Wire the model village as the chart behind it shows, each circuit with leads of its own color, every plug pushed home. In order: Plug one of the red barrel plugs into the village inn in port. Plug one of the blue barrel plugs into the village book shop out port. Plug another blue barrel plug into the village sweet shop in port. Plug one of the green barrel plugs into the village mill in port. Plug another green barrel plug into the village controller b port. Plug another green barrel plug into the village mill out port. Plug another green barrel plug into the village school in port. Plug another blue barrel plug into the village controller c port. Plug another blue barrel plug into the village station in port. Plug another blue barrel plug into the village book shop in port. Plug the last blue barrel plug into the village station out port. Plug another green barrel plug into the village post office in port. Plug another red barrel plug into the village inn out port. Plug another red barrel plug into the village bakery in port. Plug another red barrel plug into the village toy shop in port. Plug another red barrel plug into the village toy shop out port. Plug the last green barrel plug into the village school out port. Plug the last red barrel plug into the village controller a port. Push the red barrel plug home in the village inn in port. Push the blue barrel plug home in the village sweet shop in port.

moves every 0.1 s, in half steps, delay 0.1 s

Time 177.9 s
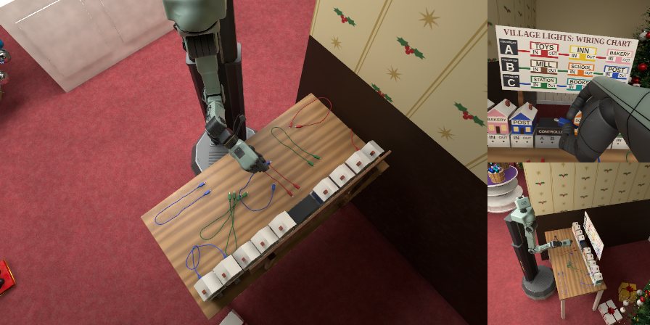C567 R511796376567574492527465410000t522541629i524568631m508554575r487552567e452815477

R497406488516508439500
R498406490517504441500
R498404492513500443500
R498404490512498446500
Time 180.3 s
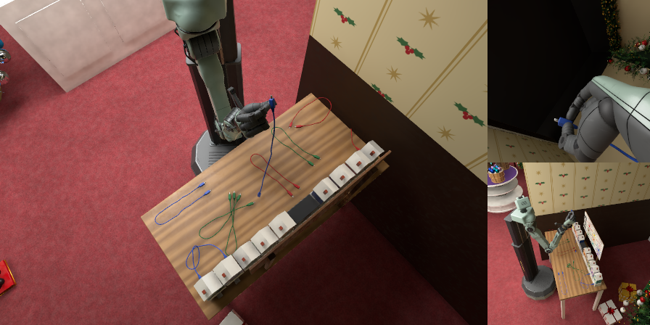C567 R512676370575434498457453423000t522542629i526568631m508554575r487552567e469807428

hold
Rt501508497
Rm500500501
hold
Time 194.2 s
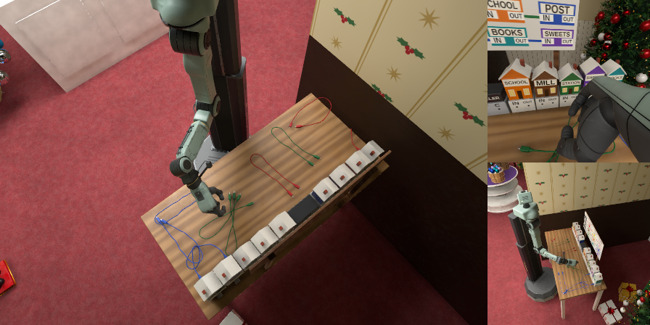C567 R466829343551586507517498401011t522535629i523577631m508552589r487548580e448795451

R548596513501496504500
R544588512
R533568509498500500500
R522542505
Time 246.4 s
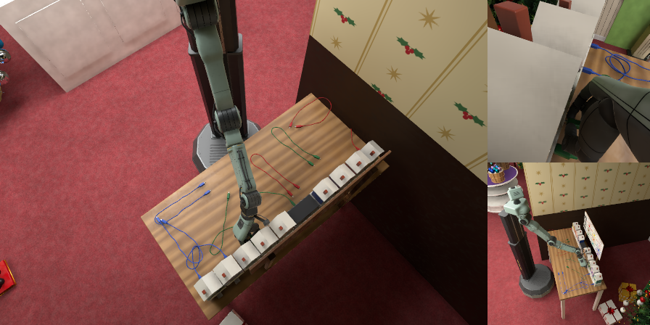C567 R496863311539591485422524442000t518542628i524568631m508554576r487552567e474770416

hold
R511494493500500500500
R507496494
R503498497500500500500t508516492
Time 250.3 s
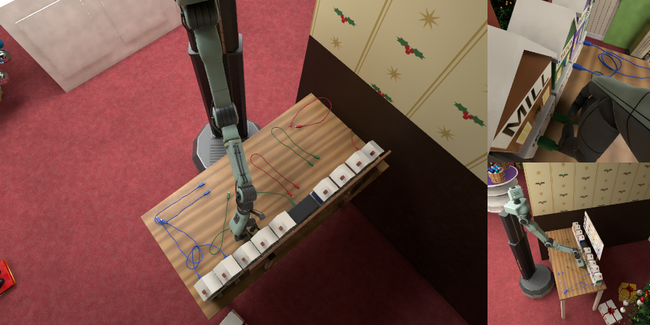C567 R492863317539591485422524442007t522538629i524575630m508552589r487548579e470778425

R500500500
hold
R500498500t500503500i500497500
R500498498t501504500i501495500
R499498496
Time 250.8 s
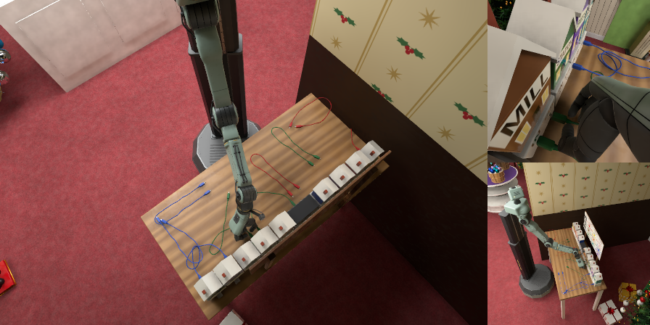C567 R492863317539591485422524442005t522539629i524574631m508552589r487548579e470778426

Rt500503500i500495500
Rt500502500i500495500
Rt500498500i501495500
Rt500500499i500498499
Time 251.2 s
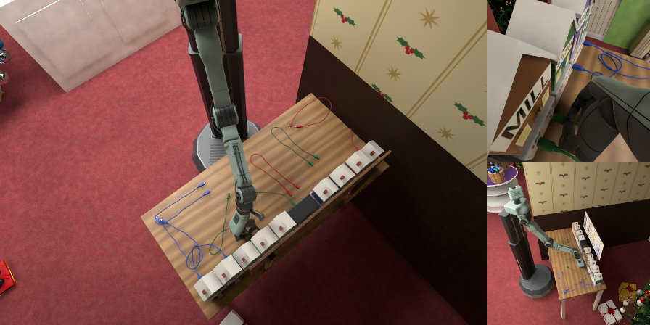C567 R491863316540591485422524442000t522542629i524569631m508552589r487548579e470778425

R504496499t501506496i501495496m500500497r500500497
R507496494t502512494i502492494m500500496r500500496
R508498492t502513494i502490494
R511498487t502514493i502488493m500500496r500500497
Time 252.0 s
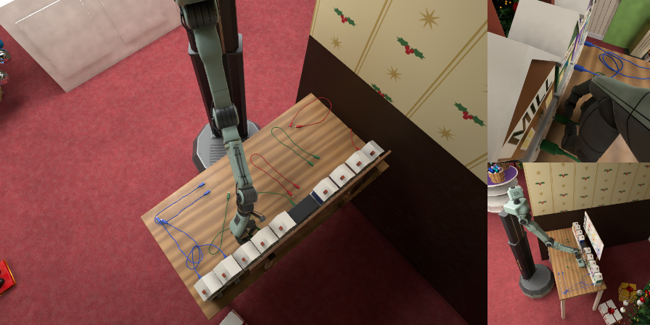C567 R492863315539591485422525443000t518544627i530568630m508552582r487548573e471776422

hold
Rt507515493m500501497r500501497
R514496489
hold
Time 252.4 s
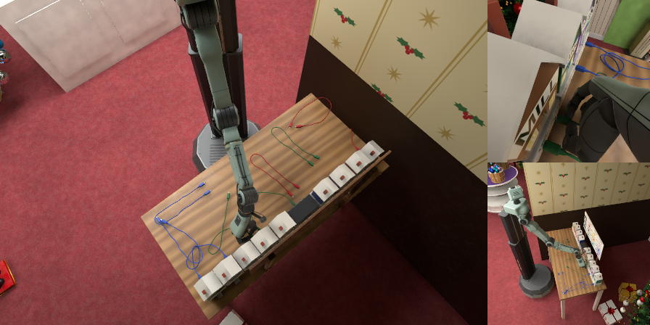C567 R493863314539591485422525443000t517544627i528569631m508553577r487550569e471775421

Rm500501499r500502498
R515496486
R519498485
R523496484
hold
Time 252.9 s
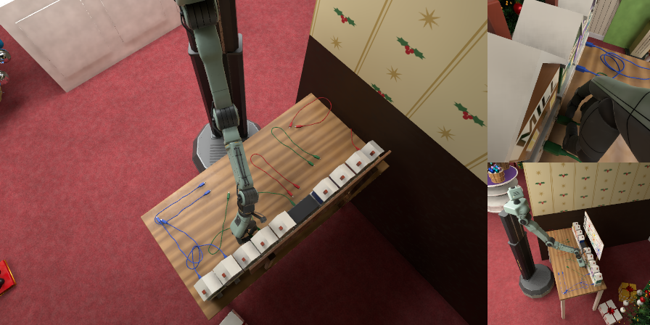C567 R493863314540591485422525443000t517544627i528569631m508554576r487552567e472775421

R518496488
hold
hold
hold
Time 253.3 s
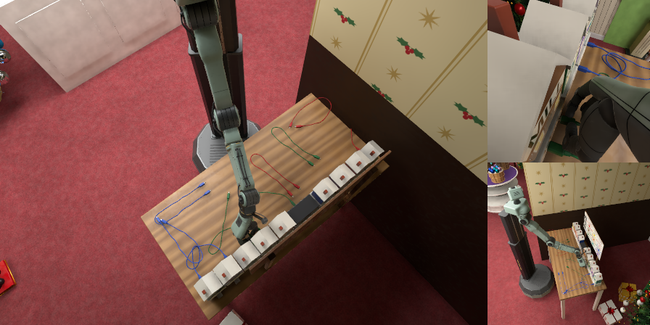C567 R494863313540591485422525443000t518544627i528569631m508554576r487552567e472774420

R513496495496510499500
R511496495491522496500
R509496496488526495500
R507496496490524494500
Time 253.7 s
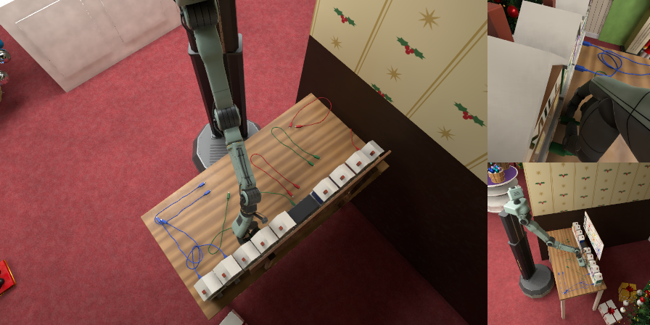C567 R495863313539589477416524451000t517544627i528569631m508554576r487552567e473775422

R507496494493516497500t507516492i500483490
hold
hold
hold
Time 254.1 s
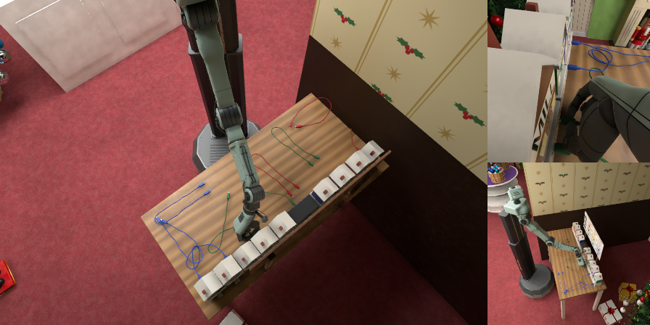C567 R495862313538587470412524458000t517543627i525569631m508554576r487552567e474776423

R504500493
R506502490
R507502486
R508500484
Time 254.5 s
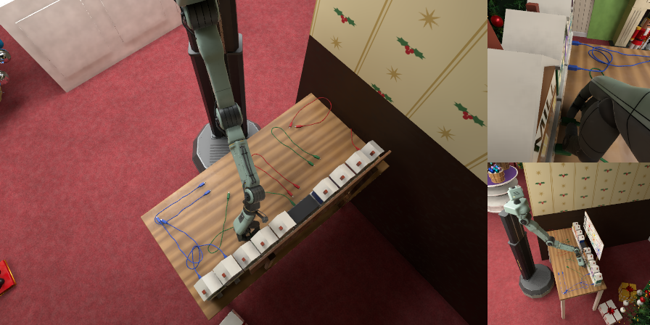C567 R495863313538587470412524458000t517543627i524569631m508554576r487552567e474774421

R510500481
R512500481
hold
hold
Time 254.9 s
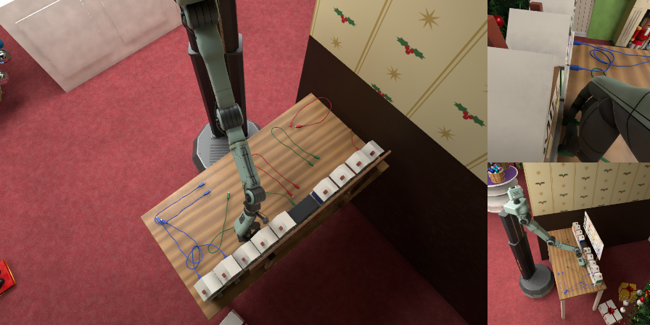C567 R496863312538587470412524458000t517543627i524569631m508554576r487552567e475773420

hold
R501500494t507515493i503484491m500500501r500499501
R498500499t506506497i501493495m500499505r500498505
R498500499t504496501i499504499m500498509r500495509
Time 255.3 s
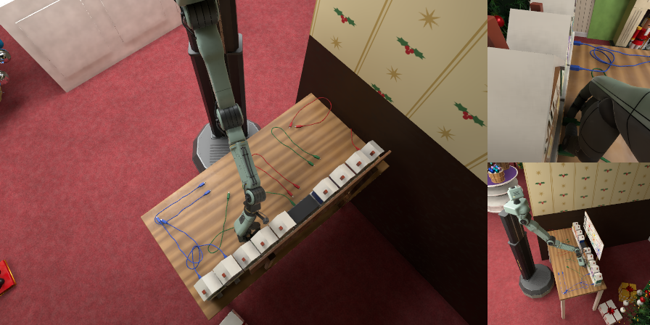C567 R496863312538587470412524458000t518543628i526569631m508554576r487552567e475774420

R500498498t503493502i496509500m500500508r500497509
R496492501t504493502i498510500m500500508r500499507
R493484504t502494501m500500506r500501505
R488474509500498500500t500498500i499502500
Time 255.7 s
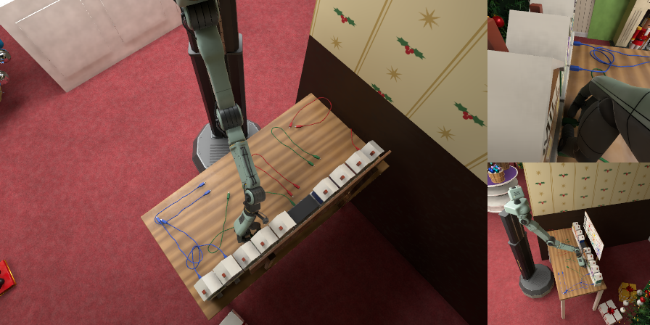C567 R495862312538587470412524458010t522536629i524577630m508553587r487548578e474775422

R485466514500496500500t500500499i500499500
R481466523500486500500t499501499
R479472532500474502500
R477484540499462502500
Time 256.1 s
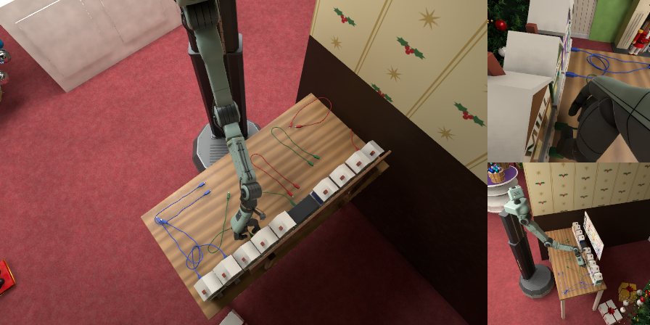C567 R492855315540587472414524454011t522535629i524577630m508552590r487548580e470780429

R478494544497452503500
R476500545497448503500
R479500542497450503500
R481500541496452501500
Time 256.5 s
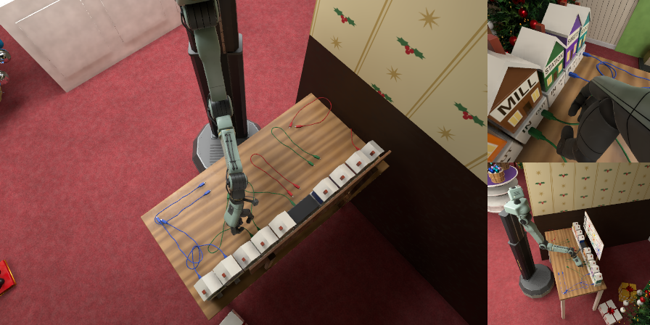C567 R487853325544588485434520428011t522535628i524577630m508552590r487548580e463788442

R481502541496452501500
R481502540496452501500
R481502540496452501500
R481502541496452501500
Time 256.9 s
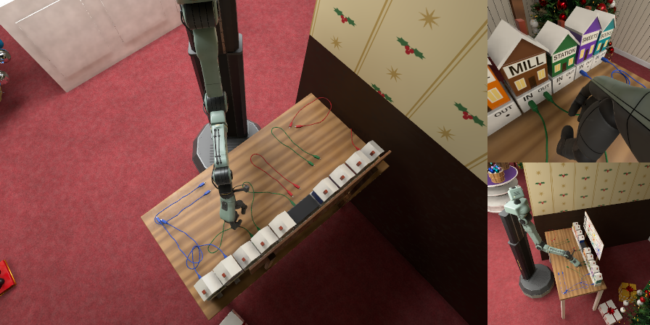C567 R483853335546589499464517408011t522535628i524577630m508552590r487548580e457791450

R481502543496450501500
R481500543496448499500
R482500545496446499500
R480502548496442499500
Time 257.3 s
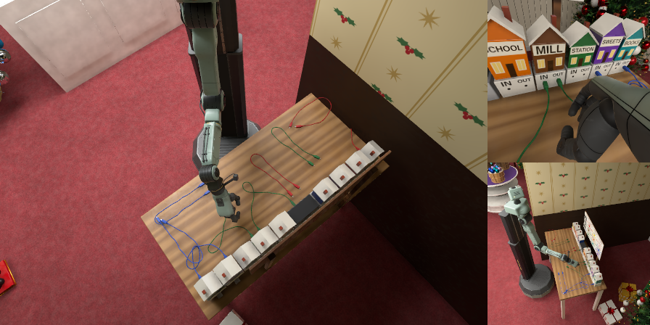C567 R479853345543589512501513401011t522535628i524577630m508552590r487548580e454792453

R479502550496440499500
R477502553495438497500
R478502555497438497500
R480502554497438497500
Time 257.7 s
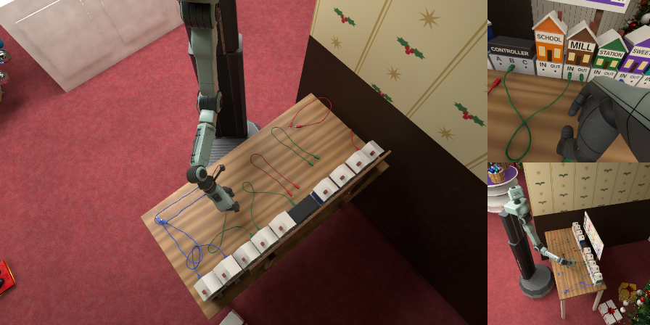C567 R474853357535590525545508411011t522535628i524577630m508552590r487548580e450791451

R480500554497438497500
R478502556499438496500
R478500555499438496500
R481500552499442496500
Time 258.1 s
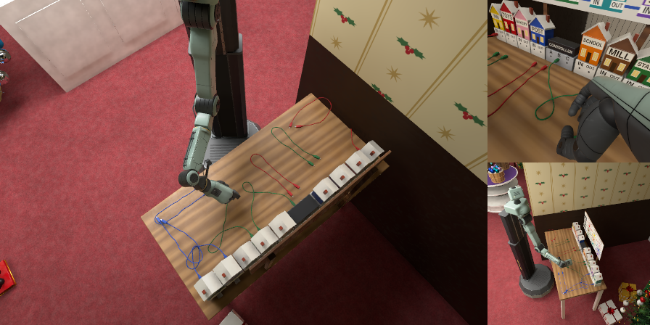C567 R469854369523591536580503441011t522535628i524577630m508552590r487548580e447789446

R484500545501448498500
R487502534502460500500
R493502522502474500500
R496500511502486500500
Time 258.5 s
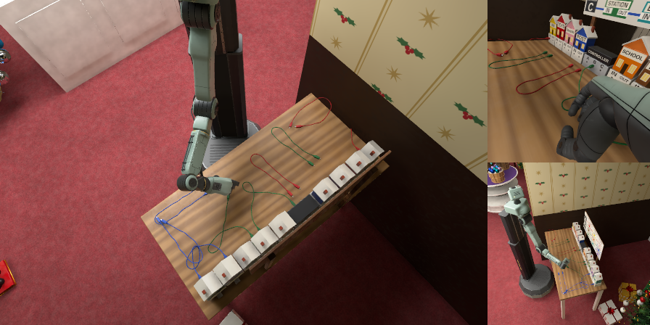C567 R465854380510591540597500477011t522535628i524577630m508552590r487548580e447787441

hold
hold
hold
B503500500
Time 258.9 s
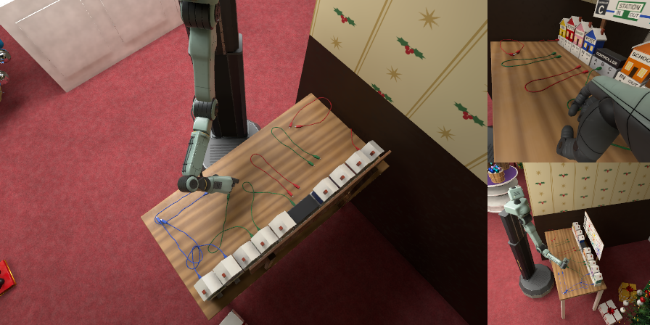C567 R465854381508591541598500481011t522535628i524577630m508552590r487548580e447787440

B512500500
B525500501
B537500501
B545500501
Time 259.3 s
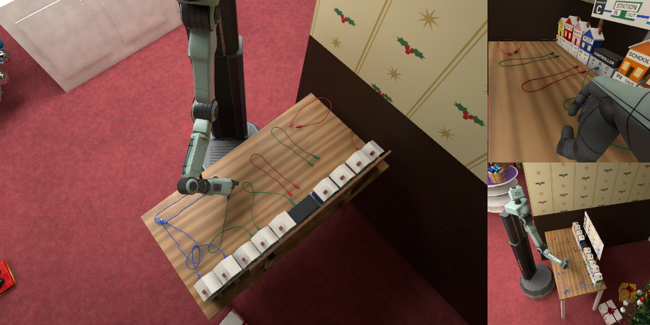C567 R465853376508591541598500481011t522535628i524577630m508552590r487548580e447787435

B550500501
B550500501
B546500501
B538500501
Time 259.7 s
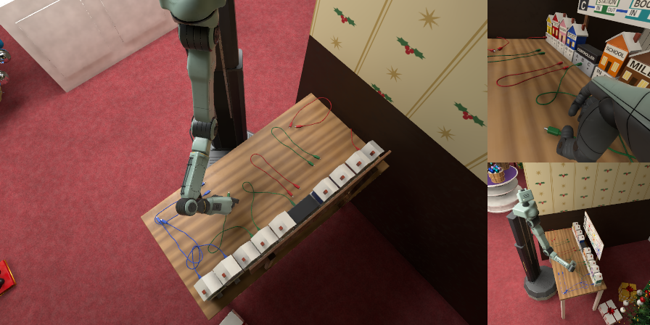C567 R465854354508591542598500481011t522535628i524577630m508552590r487548580e447787414

B527500501
B513500500
hold
hold
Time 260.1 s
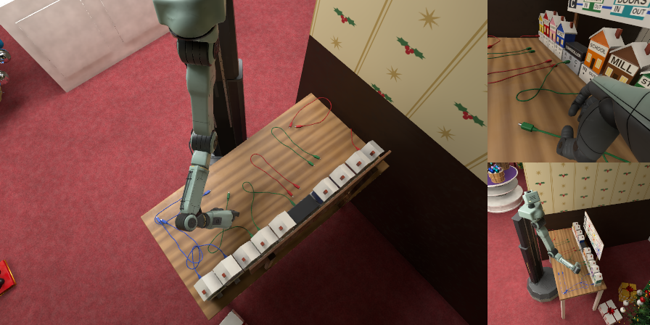C567 R465854341508590542598500481011t522535628i524577630m508552590r487548580e447787401

R499500513502500500500 B500500500
R499506515504500499500
R498510519506500499500
R498510527506500499500
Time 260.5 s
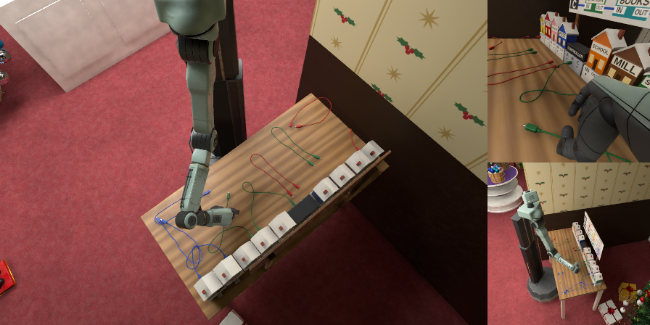C567 R465854344508590543598500481011t522535628i524577630m508552590r487548580e447787402

R499506529506502499500
R499504523506502499500
R500504510
hold
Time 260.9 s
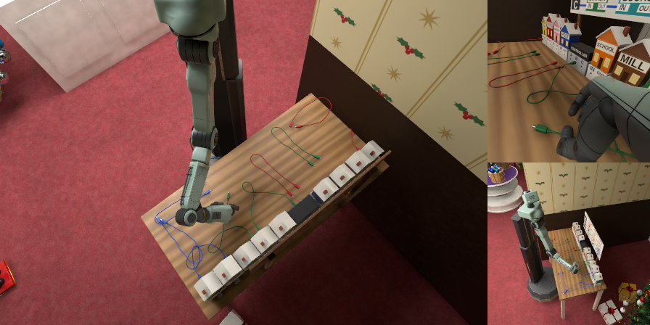C567 R465856350510588547598499480011t522535628i524577630m508552590r487548580e447788405

hold
hold
R500504510
R501512520500502500500
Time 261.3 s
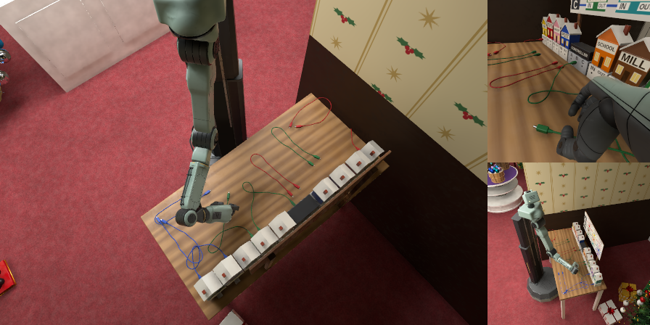C567 R465856350510588547598500480011t522535628i524577630m508552590r487548580e447788406

R503524530500506502500
R503532538500508502500
R504532542500506500500
R503532538500506500500
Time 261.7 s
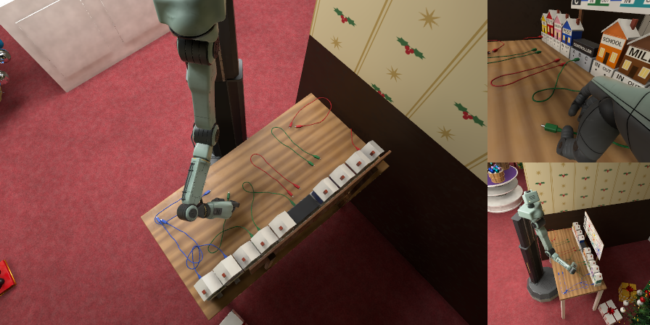C567 R465861356511588547597500477011t522535628i524577630m508552590r487548580e448791412

R502530526
R501526512
R501518506
R500510502
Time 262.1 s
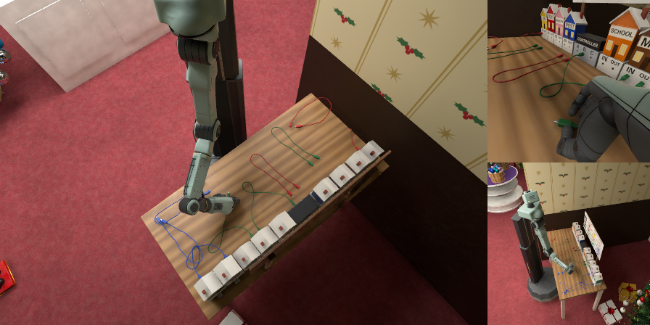C567 R466868362512587547597500474011t522535628i524577630m508552590r487548580e449792417

R500504502
hold
hold
hold
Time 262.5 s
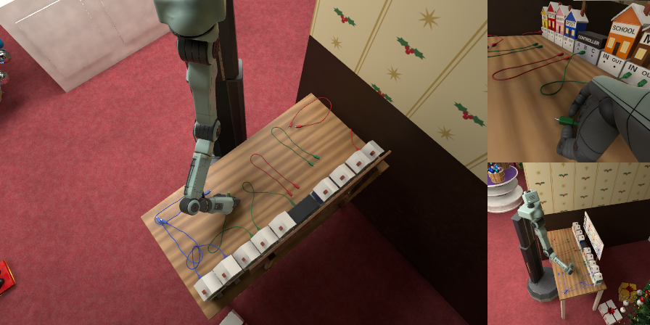C567 R466869362512588547597500474011t522535628i524577630m508552590r487548580e449792417

Rt500502500i500497500
Rt500504500i500495500
R500500500
Rt500503500i500495500
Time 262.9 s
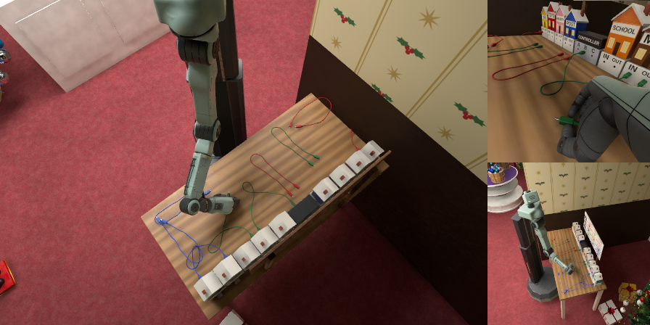C567 R466869362512588547597500474007t522538628i524574630m508552590r487548580e449792417

Ri500495500
Rt500502500
Rt500502500i500495500
Rt501502499i501497499m500500499r500500499
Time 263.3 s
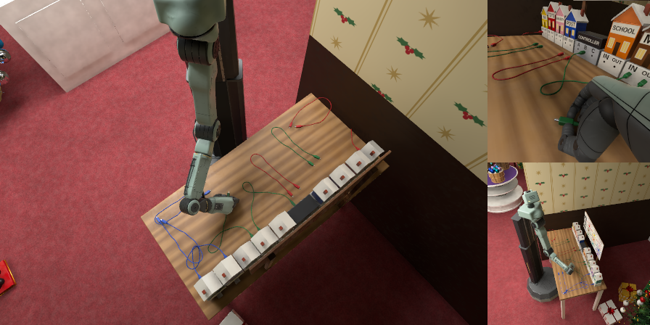C567 R466869362512588547597500474002t522540629i524569631m508552590r487548580e449792417

Rt501509496i502490495m500500497r500500497
Rt502516492i503484491m500499496r500500496
R500496500t502518491i503483490m500500496
R500490500m500500496r500500496
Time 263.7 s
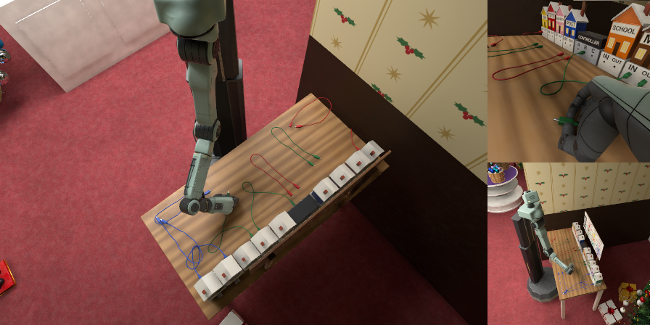C567 R466869362512588547597500474000t523541628i527567631m508552587r487549577e449792417

R500478500m500500496
R502464500m500500496r500500497
R507456494500508500500m500500496r500501497
R518458488500518502500
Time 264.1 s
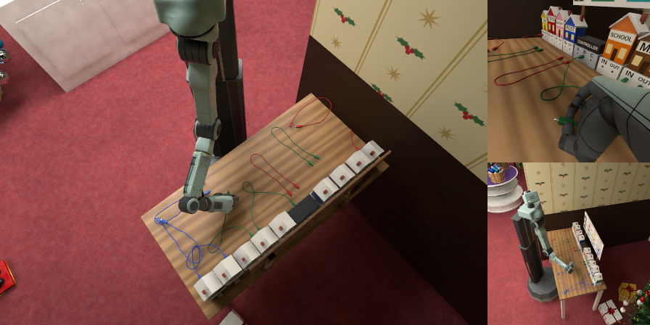C567 R467862362513588546596501472000t522541628i526567631m508552581r487549573e450793420

R532464478502530501500i502483489m500500496r500501497
R548470468503544503500
R555478464503556503500m500501497r500501497
R558482466501562504500
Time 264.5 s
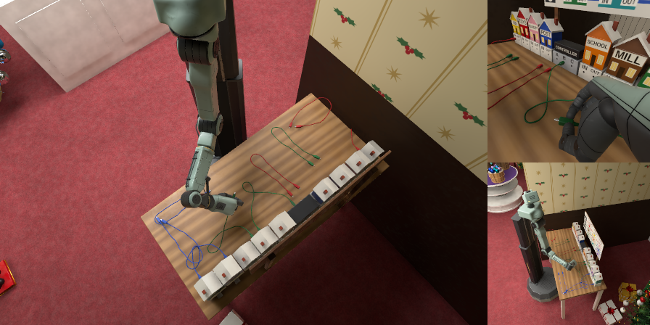C567 R475855356522588543585504448000t521541628i525568631m508552577r487550570e452794425

R556484468501562504500
R553488473501562504500m500501499r500501499
R550492476502562501500
R545496481502560501500
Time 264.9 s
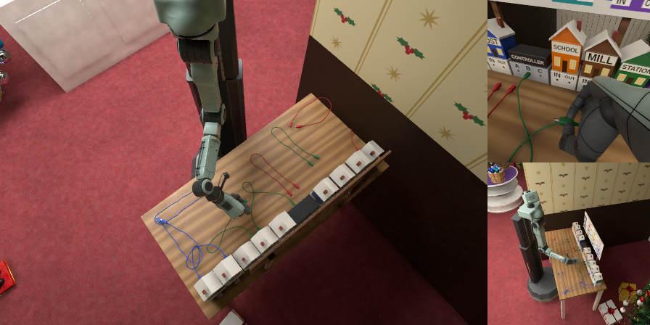C567 R488852349536588531553508415000t521541628i525568631m508554576r487551568e455795438

R540498485502556501500
R534500488500550502500
R531500491500546502500
R530500495502544501500
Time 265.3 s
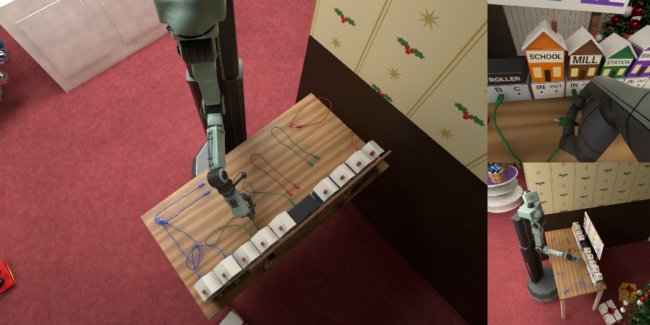C567 R497851344545588515511511401001t521541628i525568631m508554576r487551567e454795451

R526500498502540500500
R524500496502538500500
R522502499502538501500
R523502501502538501500
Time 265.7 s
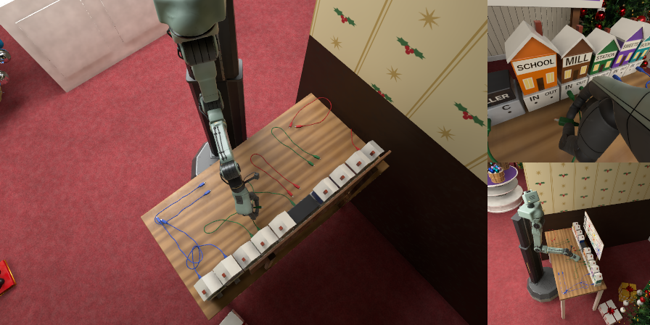C567 R502851343548588504484514402001t521541628i525568631m508554576r487551567e452794454

R521502501502538500500
R521502501503538497500
R519504504504538499500
R519506504504540499500
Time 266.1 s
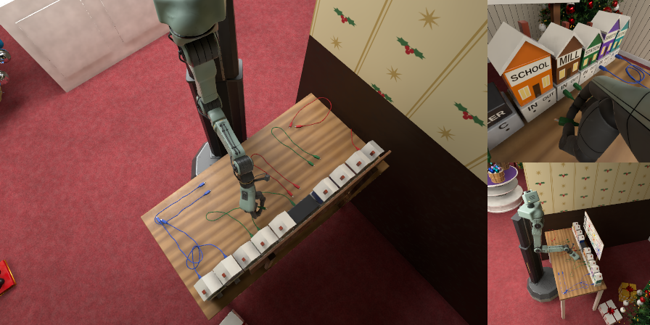C567 R507852343548588492457516411001t521541628i525568631m508554576r487551567e449794453

R520508506504542499500
R520510508503544497500
R519512510503546497500
R519516510503544497500
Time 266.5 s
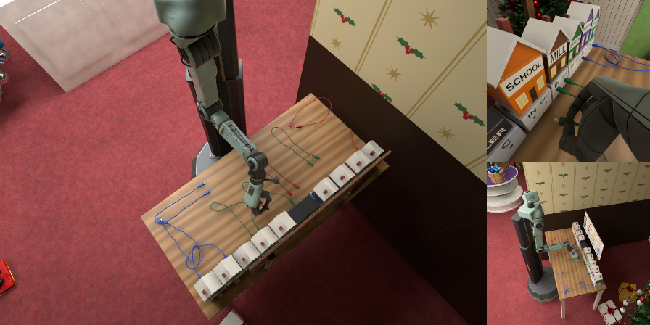C567 R511854344544587479430518431001t521541628i525568631m508554576r487551567e450795448

R521520503503538497500
R523526493504528499500
R521528483
R518524481502504500500
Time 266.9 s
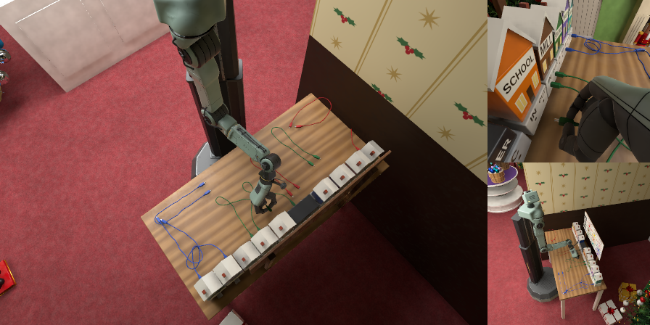C567 R516859344538587470415520451001t521541628i525568631m508554576r487551567e456795440

R511516485
R508508490
hold
hold
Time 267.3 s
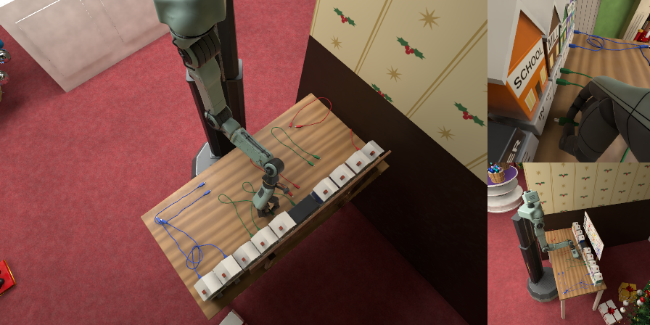C567 R518862340538587470415521452001t521541628i525568631m508554576r487551567e460795436

R503500495502500501500
R508500490505500505500
R511500487505502505500
R511500487505502503500
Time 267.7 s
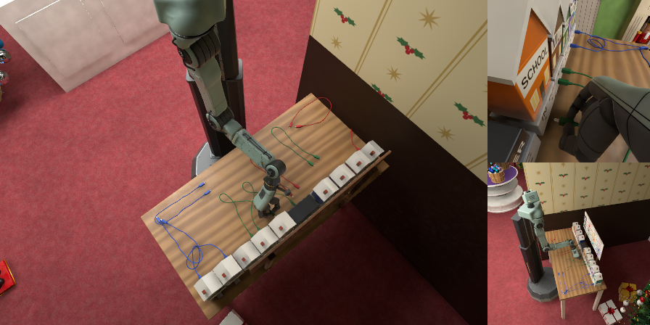C567 R519862339537589472414520452001t521541628i525568631m508554576r487551567e462795434

R509500488
R508500490
R506500492
R506498492
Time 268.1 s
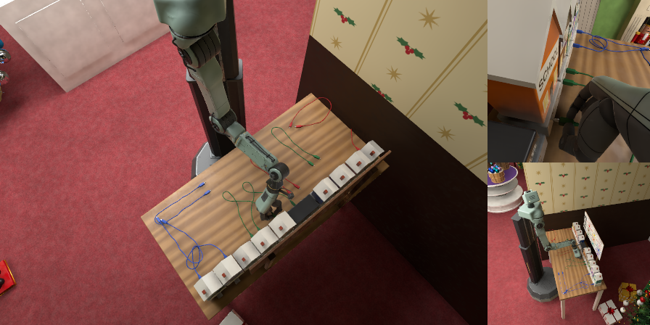C567 R521863337535590473414520453001t521541628i525568631m508554576r487551567e465794431

R506498492
R506500492
hold
hold
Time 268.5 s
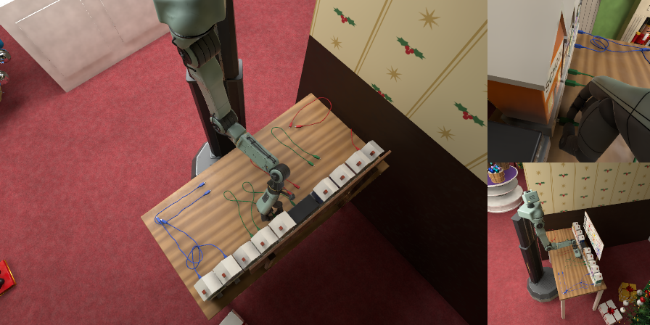C567 R522862336535590473414520453001t521541628i525568631m508554576r487551567e467794430

R506500492
R508500490
R509498488
R511498487
R511498485
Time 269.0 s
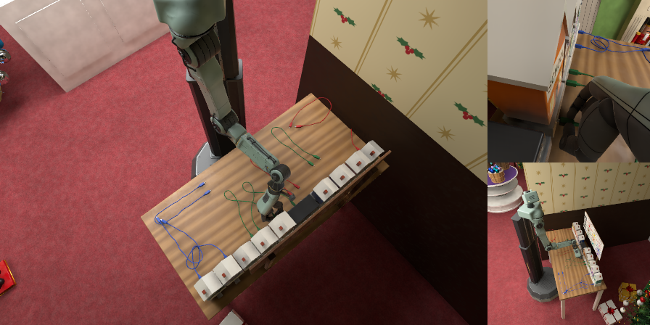C567 R522862335535590473414520453001t520541628i524568631m508554576r487551567e467794429

R511498485
R511498487
hold
hold
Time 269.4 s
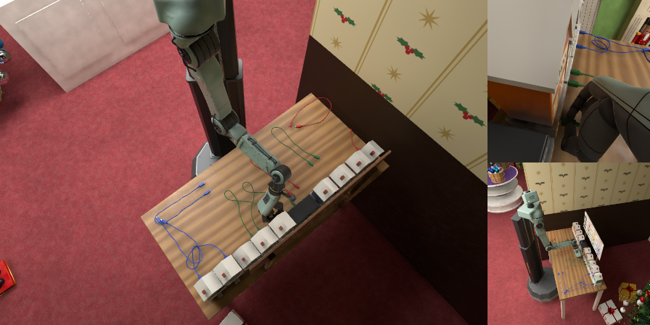C567 R523862334535590473414520453000t519542628i525568631m508554576r487551567e468794428

hold
hold
R506500492
hold
